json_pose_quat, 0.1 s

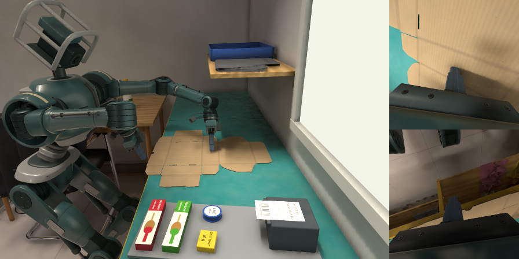R 290 73 1, 29 20 -94, -12 98 17, 0. L 588 150 16, 7 -43 -90, -11 89 -43, 0. Base. Camera 707 -949 539, -16 92 -36, 99 16 -4
{"right": {"position": [0.290, 0.073, 0.001], "rotation": [0.153, -0.046, 0.983, 0.095], "gripper": 0.000}, "left": {"position": [0.588, 0.150, 0.016], "rotation": [0.022, -0.063, 0.973, -0.222], "gripper": 0.000}, "base": [0.000, 0.000, 0.000]}

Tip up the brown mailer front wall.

{"right": {"position": [0.299, 0.074, -0.009], "rotation": [0.163, -0.045, 0.981, 0.093]}, "left": {"position": [0.584, 0.149, 0.006], "rotation": [0.012, -0.062, 0.974, -0.217]}}
